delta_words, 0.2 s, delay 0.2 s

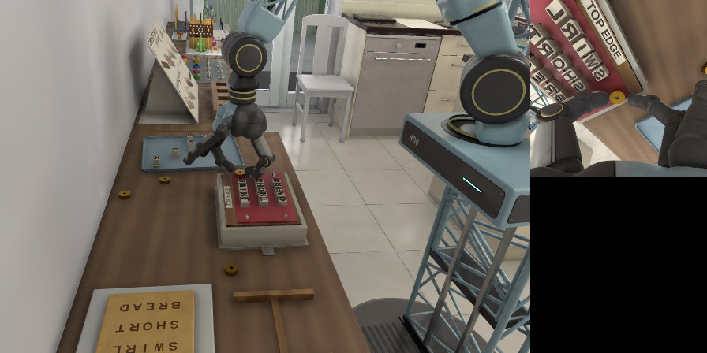R -30 481 884, 0 100 -1, -90 1 43, 29, tips 0 -27 158, 30 123 158, 0 25 160, -30 120 161. Base. Camera 545, 3 48 87, 100 -7 0

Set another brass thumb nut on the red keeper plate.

R up 6 close 1t500500500i500501499m500500500r500504496 B500500500
